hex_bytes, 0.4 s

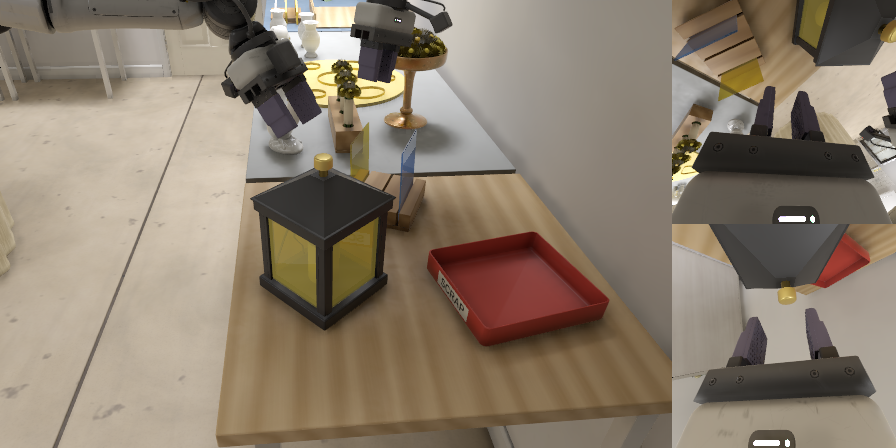R -54 281 682, 52 79 -33, 54 0 84, 49. L 68 268 847, -16 96 -22, -72 -26 -64, 23. Base. Camera 1376, 1 56 83, 100 -1 0

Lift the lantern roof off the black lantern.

7F881284E8037FE7ED7A0805800803800800800C11800800800
